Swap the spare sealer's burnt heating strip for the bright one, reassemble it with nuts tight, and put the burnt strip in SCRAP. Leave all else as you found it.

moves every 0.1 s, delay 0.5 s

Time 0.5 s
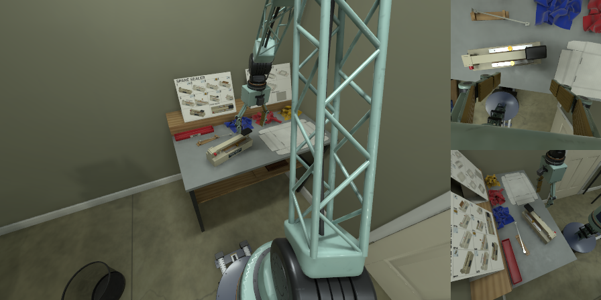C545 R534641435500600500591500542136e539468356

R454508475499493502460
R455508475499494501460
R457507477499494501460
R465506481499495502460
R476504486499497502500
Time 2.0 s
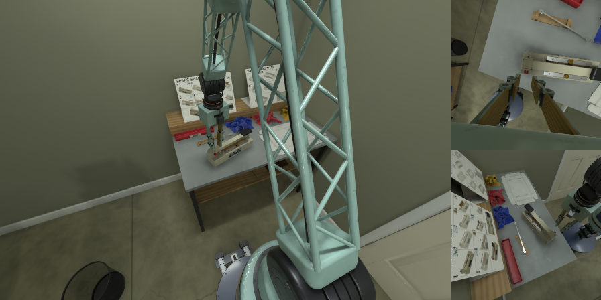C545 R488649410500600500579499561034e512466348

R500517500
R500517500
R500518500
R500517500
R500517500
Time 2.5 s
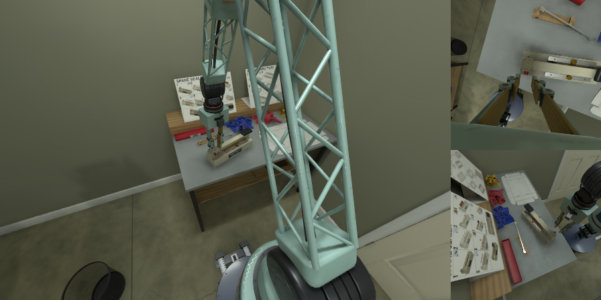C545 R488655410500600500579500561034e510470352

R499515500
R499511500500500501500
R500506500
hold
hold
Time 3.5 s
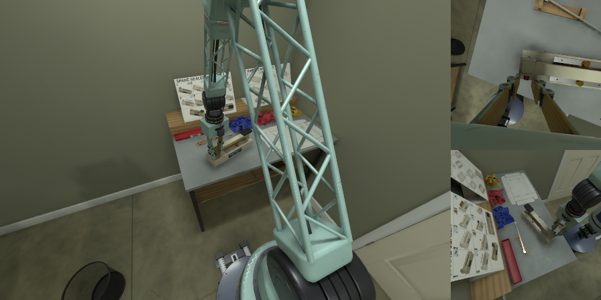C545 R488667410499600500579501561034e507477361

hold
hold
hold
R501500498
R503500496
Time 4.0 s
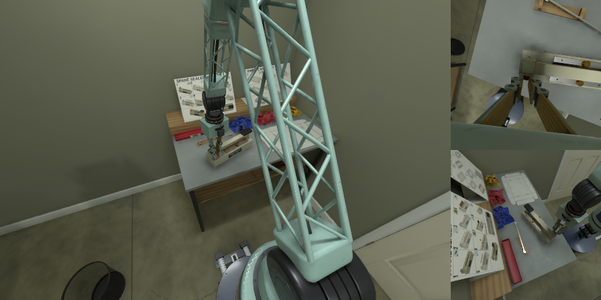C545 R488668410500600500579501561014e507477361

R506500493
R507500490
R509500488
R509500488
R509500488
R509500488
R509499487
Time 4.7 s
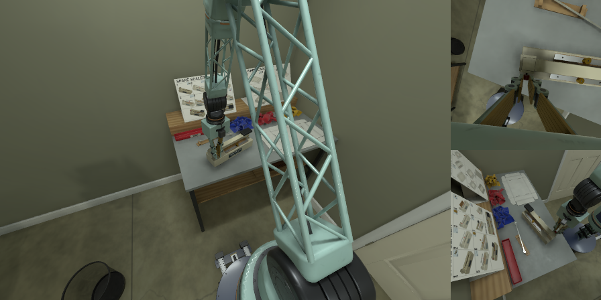C545 R490668407499600500579501561014e508476360

R510499487
R509498488
R509495489
R504487495
R498480502499500499500
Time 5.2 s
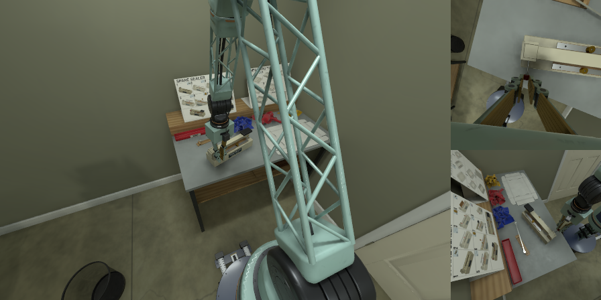C545 R495668400499600500579501561014e511474358

R487479515498500498500
R477484527497500498500
R470490536497500498500
R466495540498500498500
R465500541498500499500
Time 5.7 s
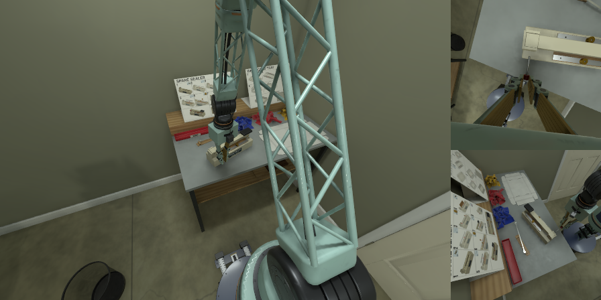C545 R498662397499600500579500561014e513469353

R465504541499500499500
R467511538500500499500
R470519534500500500500
R476529528500500500500
R484536520
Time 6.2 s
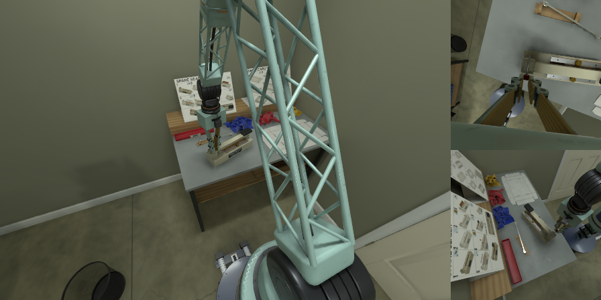C545 R482657415504600494579501561014e505475358

R491538511
R496537504
R498535501
R499533500
R500527500
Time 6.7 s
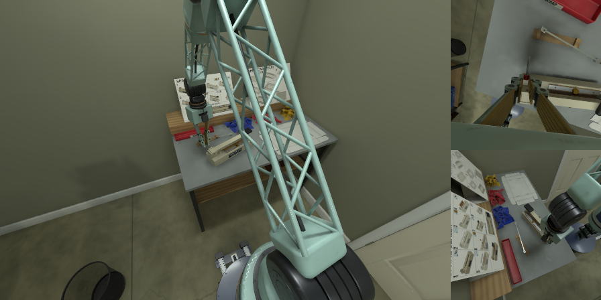C545 R469668431507599490579501561014e494493372

R500520500
R500513500
R500507500
hold
hold
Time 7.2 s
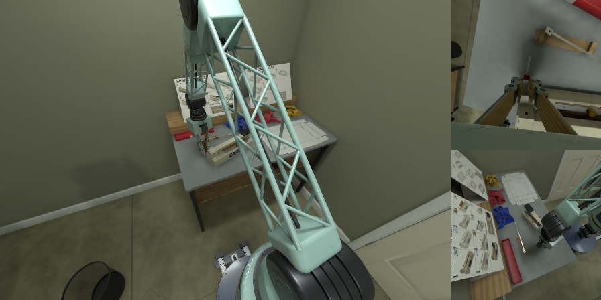C545 R467686432506599491579500561014e490504380

hold
R500500500500500500520
hold
hold
hold
hold
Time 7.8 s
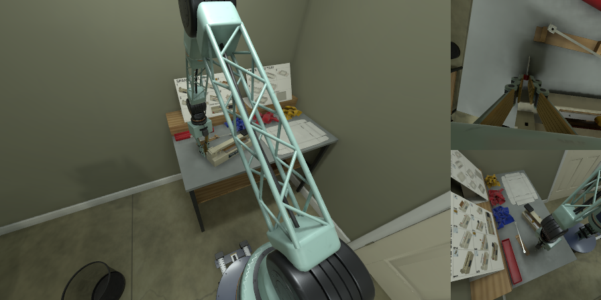C545 R467690432506600492579500561014e489506381

hold
hold
hold
hold
R500497500
R500492500
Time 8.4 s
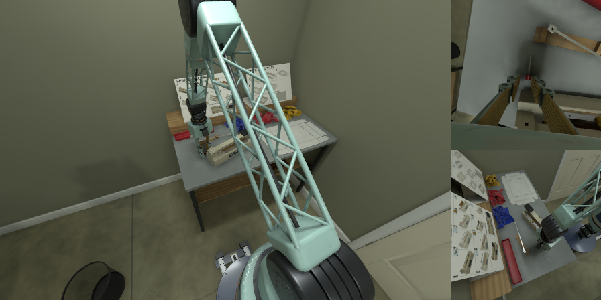C545 R467690432506600492579500561034e489506381

R500484500
R500477500
R500469500
R501465500499501500516
R506462501499505500500
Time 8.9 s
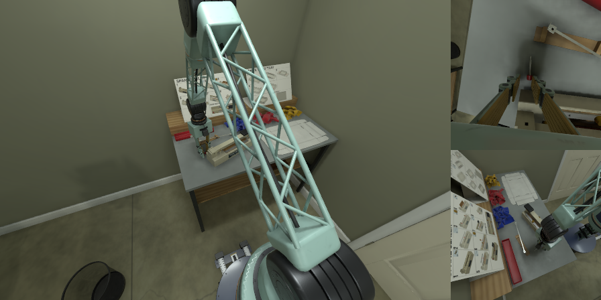C545 R467689432506600492579500561034e490505380

R512463503500511500500
R521467505500519500500
R527473506500526500500
R532482507501530500500
R533488507501532500500
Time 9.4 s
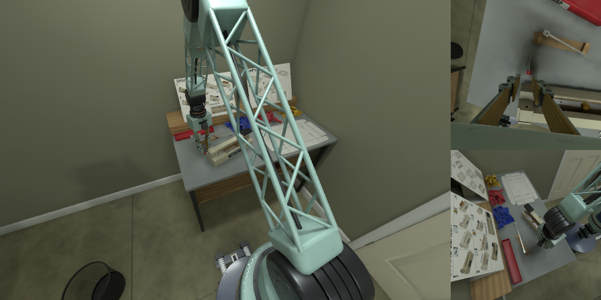C545 R468674432505600492580500560037e494494373

R534494508501532500500
R533498508501532500500
R533500507502532499500
R534501508502531498500
R533500508502531498500
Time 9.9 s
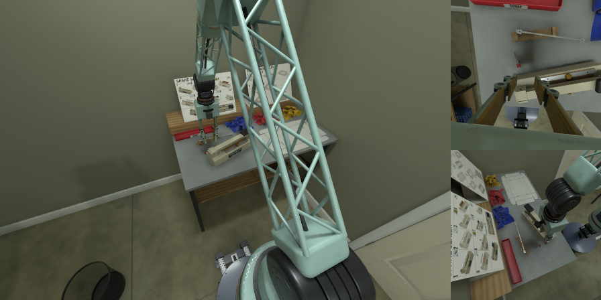C545 R481659435501600493598500520050e507484369

R533502507502531498500
R532503507502530498500
R529504507501527498500
R521503505501519498500
R513502503501512498500
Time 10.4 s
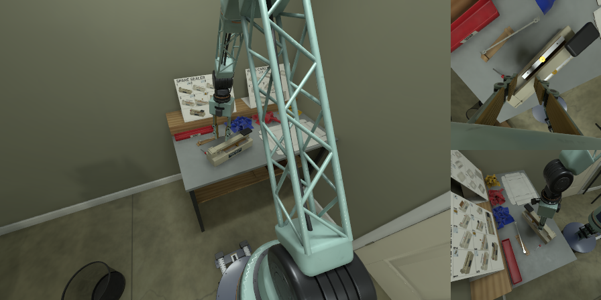C545 R499658439498600497592501460050e520482370

R506501501501506498500
hold
R499500500
hold
R500501500500500500500
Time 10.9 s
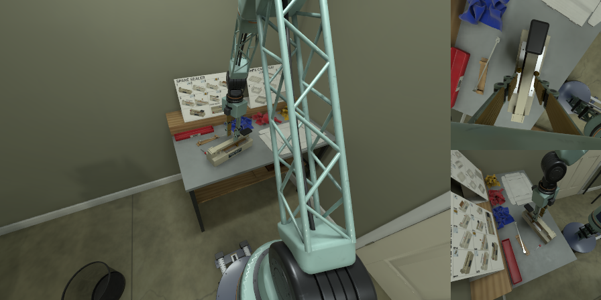C545 R513660443499600499564500423050e527482372

R500504500
R500508500
R500513500
R500516500
R500515501
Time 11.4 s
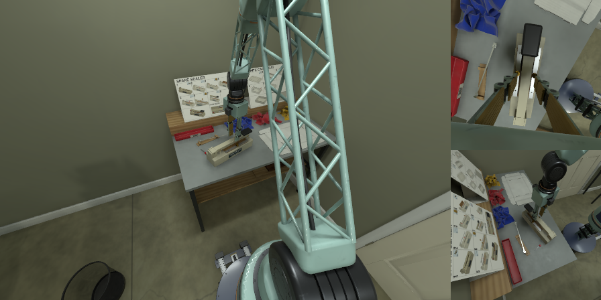C545 R514660443500600500561500421050e527482372

R500510501
R501505500
hold
hold
R499500500500500500473
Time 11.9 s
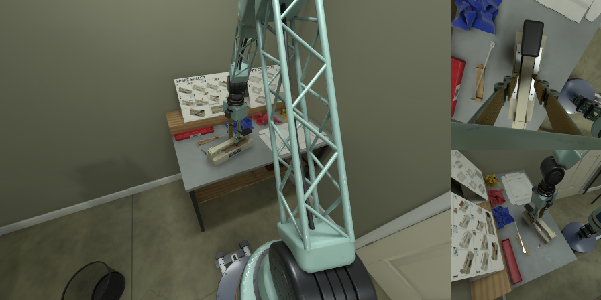C545 R514666443500600499561500421050e526486375

hold
R500500500
hold
hold
hold
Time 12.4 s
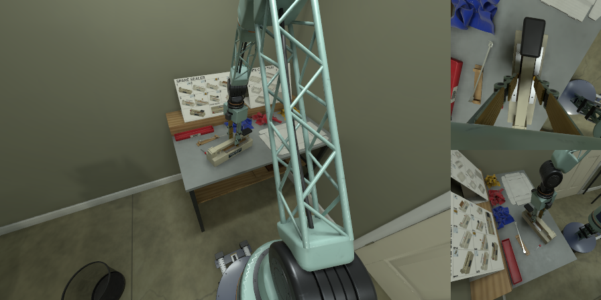C545 R514668443500600500561500421050e526487376

hold
hold
R500497500
R500492500
R500485500
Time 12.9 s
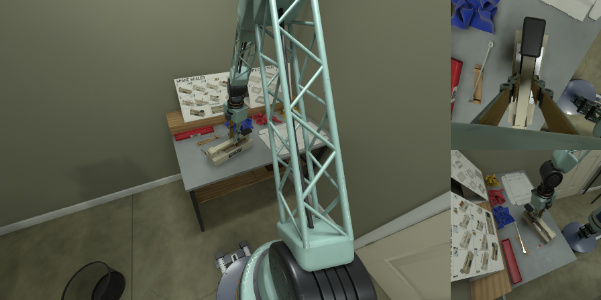C545 R514668443500600500561500421031e526487376

R500480500
R498477499500498500500
R494478499500496500500
R482482496500491499500
R469487493500484499500
R456492490500478499500
R449496489499474500500
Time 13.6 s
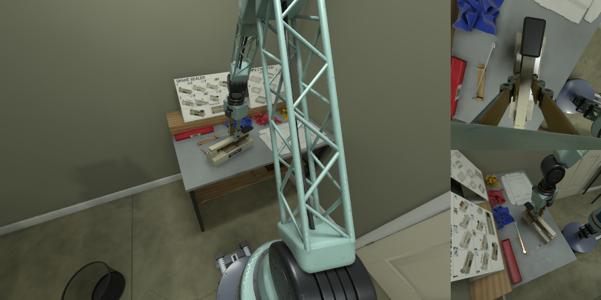C545 R514660443499600500562500421031e527482372

R446498488499472501500
R446499488500472501500
R446499487500472502500
R446500487499472502500
R448503488499473502500
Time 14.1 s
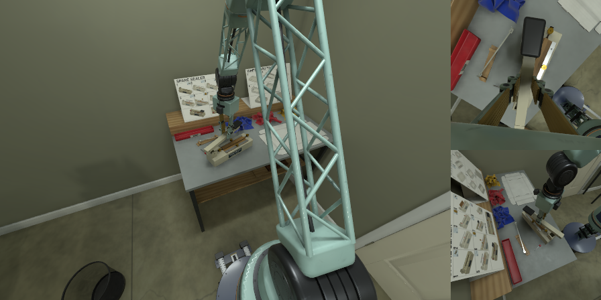C545 R496654439501600500584499446031e516479366

R450508489500474502500
R453517489500476502500
R457526490500478502500
R463533492500481502500
R471535494500485502500
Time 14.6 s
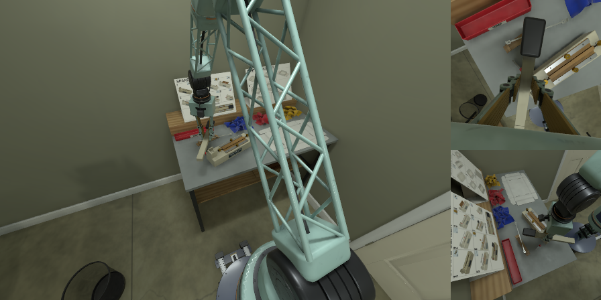C545 R467655432501600500600499496031e499481362

R483535496500491502500
R492533498500496501500
R498524499
R500515500
R501506500
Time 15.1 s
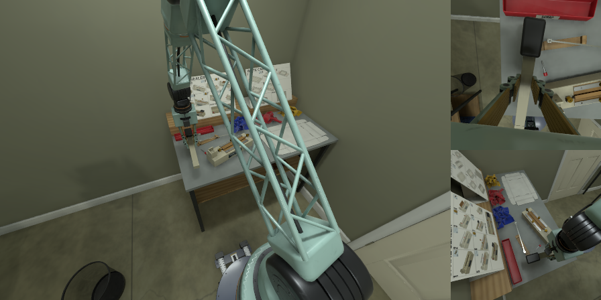C545 R446669427501600499594499535031e483492365

R501502500
hold
hold
R500501500501500501500
R500504500
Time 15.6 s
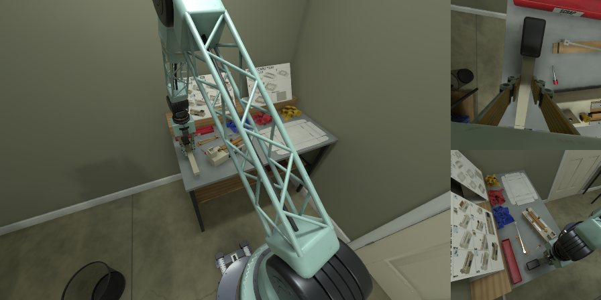C545 R443681426500600499592500539031e478499369

R501508500
R501510501501500500500
R500508501
R499505500
hold
R500500500
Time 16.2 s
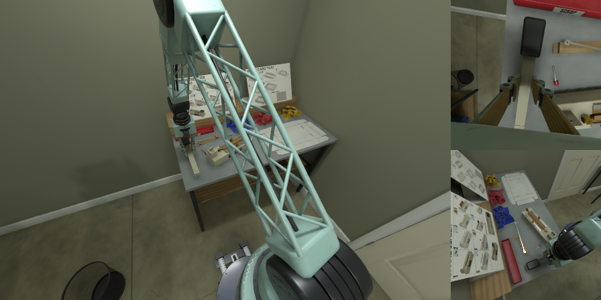C545 R443682426499600500592500538031e478500370

hold
hold
R500500500500501500518
hold
hold
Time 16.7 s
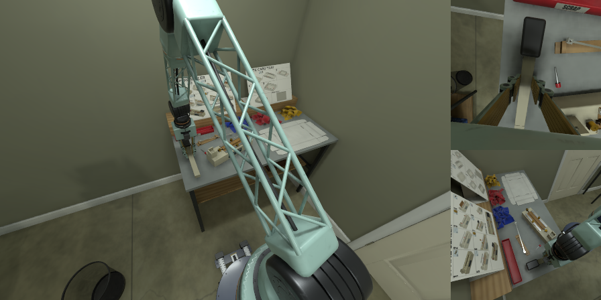C545 R443686426500600501592500538031e477502371

hold
hold
hold
hold
hold
R500496500
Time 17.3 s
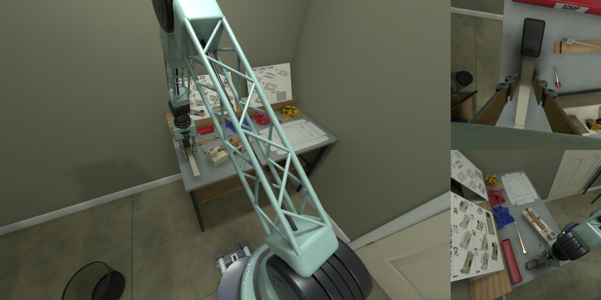C545 R443686427499600501593500538050e477502371

R501492500
R502485500
R503479501500502500477
R510472502500508500500
R519469503500515500500
R528466504499522500500
R534466504499526500500
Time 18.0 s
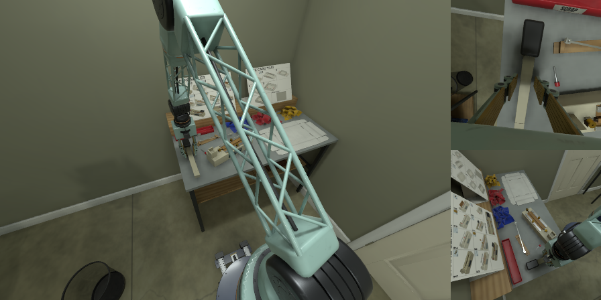C545 R444683426499600501593500538050e478499370

R537470505499529499500
R538475505499530499500
R539485506499531499500
R541493506499532499500
R540499506499532499500
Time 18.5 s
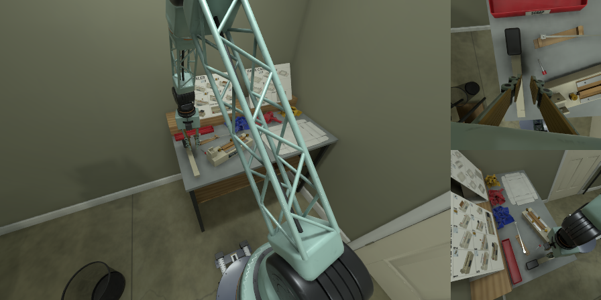C545 R455666428499600502600501507027e490487364

R541501506499532499500
R542503506499532499500
R542506506499532499500
R541508506500532499500
R541509506500532499500
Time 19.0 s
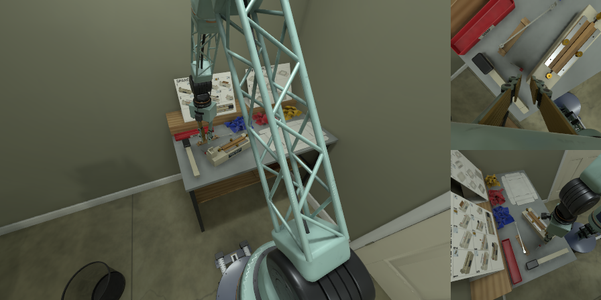C545 R476658431499600501587501450027e504480363

R542509505500532499500
R541509506500532499500
R539509506500530499500
R535508506500527499500
R527506504500521499500
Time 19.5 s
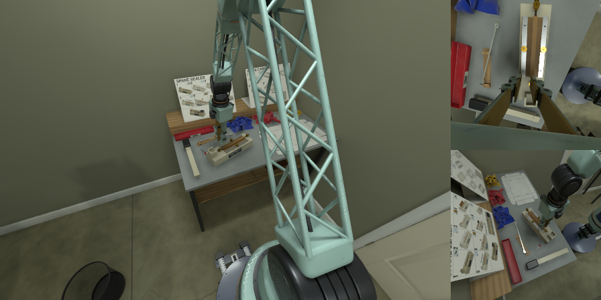C545 R499661435499600500542500409027e517481368

R517504502500513499500
R508502500500506498500
hold
hold
hold
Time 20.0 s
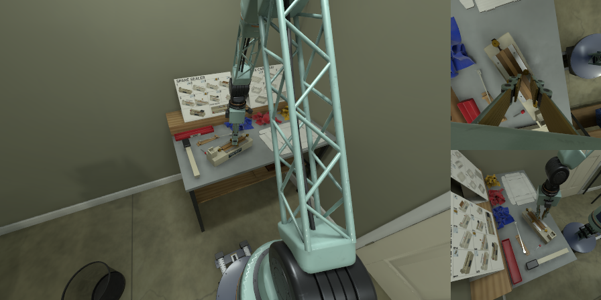C545 R518666438498600500491500400027e529483373

R500502500
R499505500
R500509501
R500511501
R500510500
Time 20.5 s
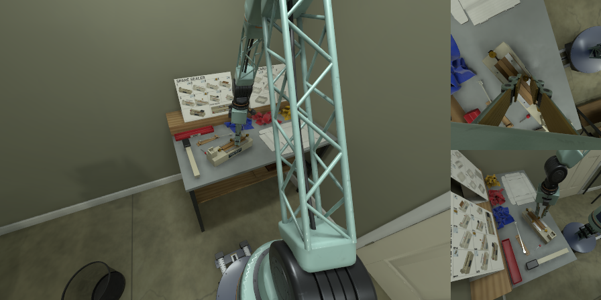C545 R520666438500600500485500401027e530483373

R500507500
hold
R500501500
R500500499501500500473
hold
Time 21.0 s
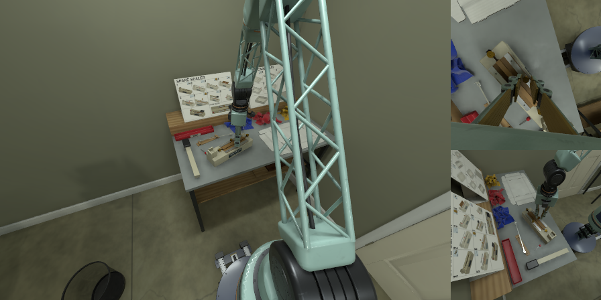C545 R520671438500600499485499401027e529486376

R500500500500500500500
hold
hold
hold
hold
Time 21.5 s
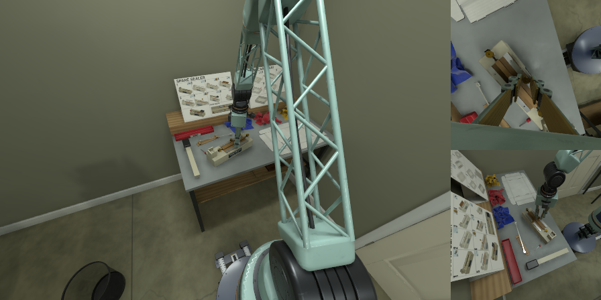C545 R520672438500600500485500401024e529486376

hold
R500500500500489500500
R500500500500478500500
R500500500500473500500
R500500500500473500500
R500500500500473500500
R500500500500474500500
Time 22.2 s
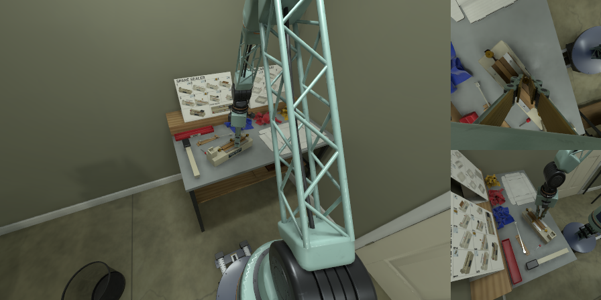C545 R520672438500600500492500400017e529486376

R500500500500474500500
R500500500500476500500
R500500500500485500500
hold
hold
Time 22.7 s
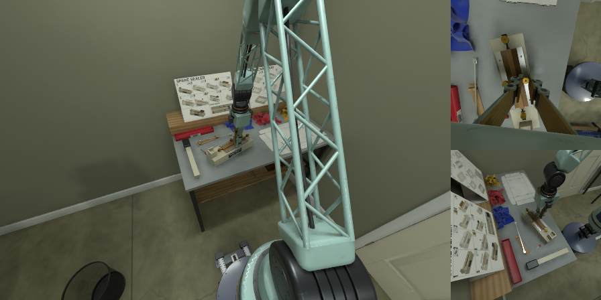C545 R520672438500600500541500409017e529486376

R500500500500500500510
R500500500500500500504
hold
hold
R501500501
R507500503
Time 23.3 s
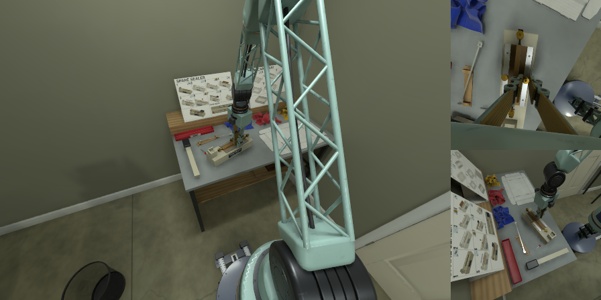C545 R520672438500600500561500421017e529486376

R511500504
R498500495
R482500485
R480500488
R491500500
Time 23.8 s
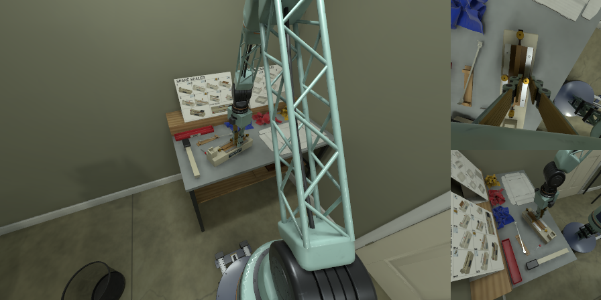C545 R522671438500600500561500421022e530487377

R509500513
R521500518
R519500512
R508500500
R491501487
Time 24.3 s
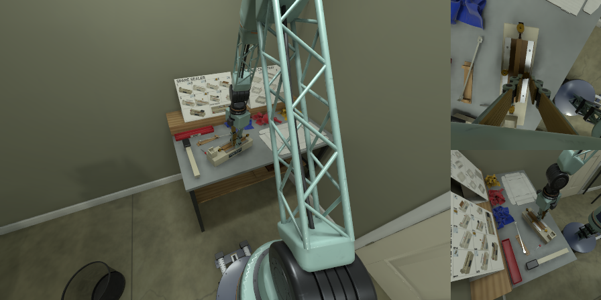C545 R517672436501600501561500421022e526486375

R479500482
R480500488
R491500500
R509500513
R521500518
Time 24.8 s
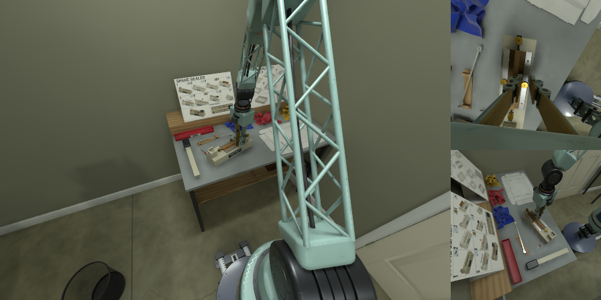C545 R522672438499600500561501421022e530486376

R520500513
R509500501
R491500487
R479500482
R480500487
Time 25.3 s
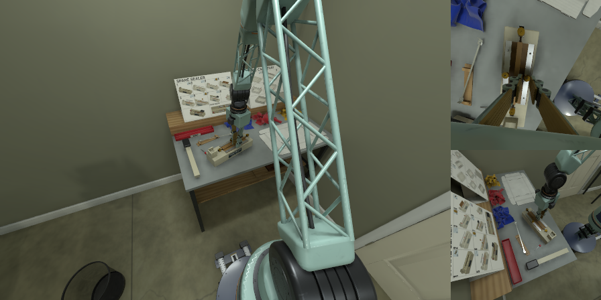C545 R521671439501600500561500421022e529487377

R491500499
R509500513
R521500519
R520500513
R509501501
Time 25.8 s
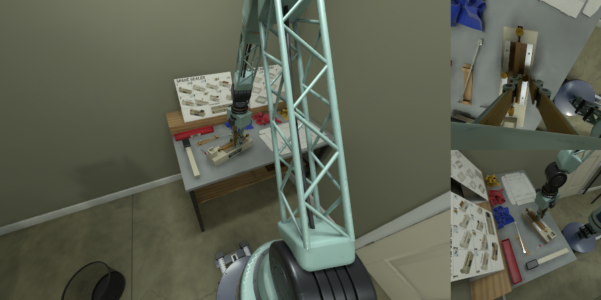C545 R518671435500600501561500421022e527485375

R491501487
R479500482
R480500487
R492500499
R509500513
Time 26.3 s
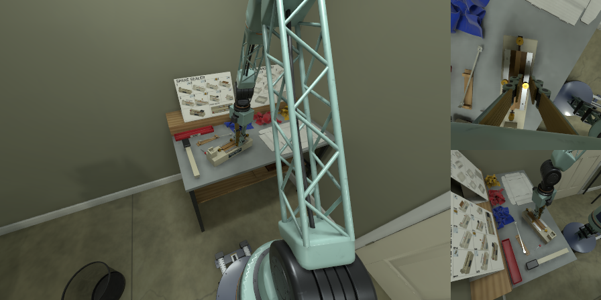C545 R523672440500600499561499421022e531487378

R521500519
R520500513
R509501501
R491500487
R479500482
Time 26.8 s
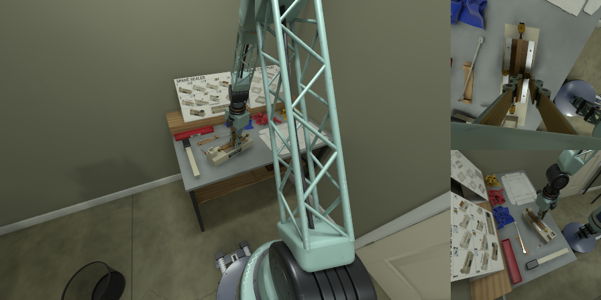C545 R519671437501600500561500421022e528486376

R480500487
R491500500
R509500513
R521500519
R520500513
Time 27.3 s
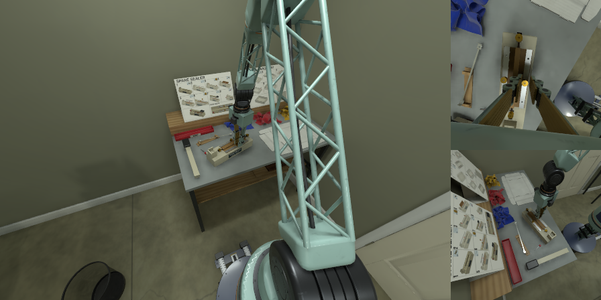C545 R519671436500600501561501421022e528486376

R509500501
R491501487
R480500482
R487500491
R503500504
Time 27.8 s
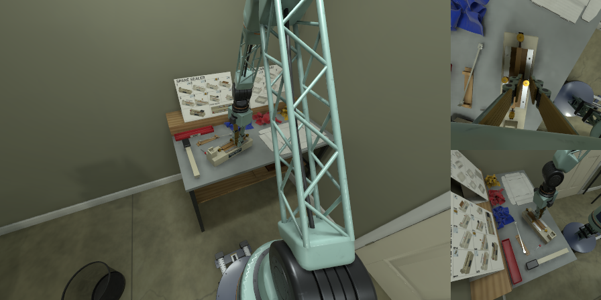C545 R523671440500600499561500421022e531487377

R508500508
hold
hold
R500501500
hold
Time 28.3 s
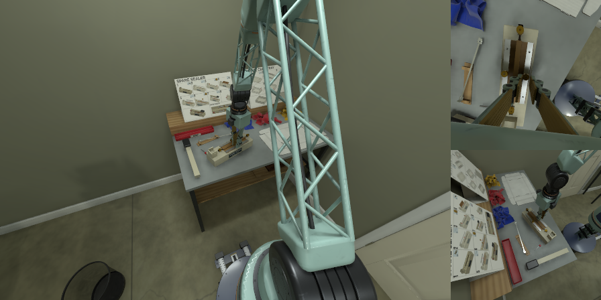C545 R519672437501600501561500421022e528486376

hold
R492500497
R488500495
R502500505
R518500516
R519500513
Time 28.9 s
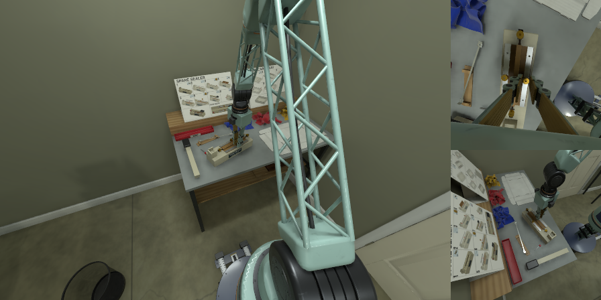C545 R520672438500600500561500421022e529486376

R508500501
R491500487
R479500482
R480500488
R492500500
